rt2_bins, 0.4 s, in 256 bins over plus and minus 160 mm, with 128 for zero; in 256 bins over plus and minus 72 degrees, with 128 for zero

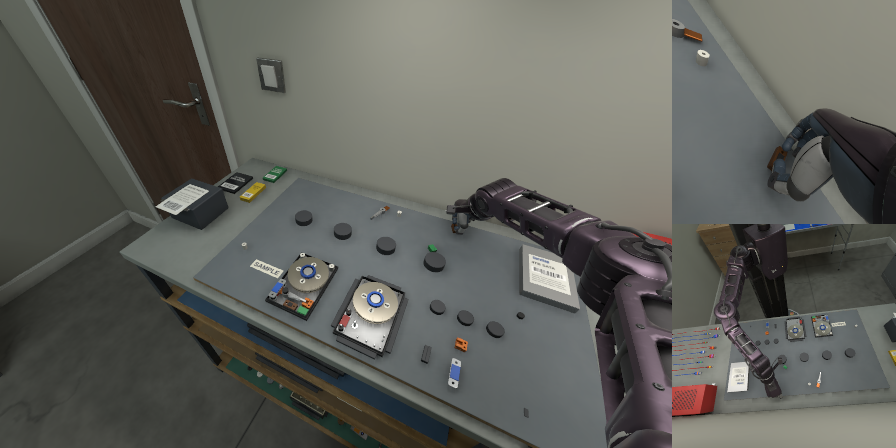R 656 -355 858, 0 0 -100, 99 -17 0, 6, tips 15 26 91, 15 53 92, 5 37 62, -8 34 55, -18 33 50. Base. Camera 134 -7 1370, 73 -3 -68, -5 -100 0

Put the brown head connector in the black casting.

0 128 128 128 128 128 128 254 128 129 128 128 124 128 128 128 128 128 128 128 128 128 128 128 128 128
